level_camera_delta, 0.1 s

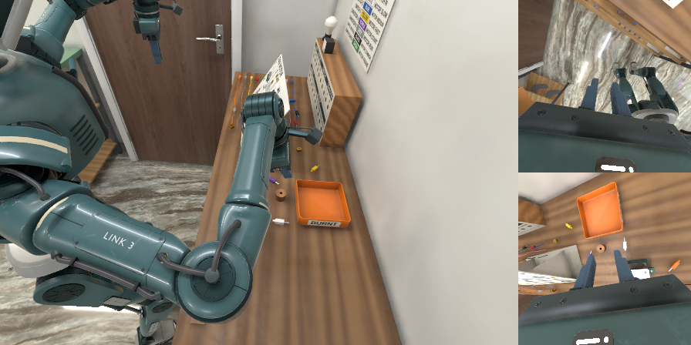R 100 448 455, 36 91 23, -1 25 -97, 34. L -303 363 840, 1 100 0, 23 0 -97, 23. Base. Camera 687, 5 72 69, 100 -7 0

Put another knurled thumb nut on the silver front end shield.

R540485519500461484500 L500500500
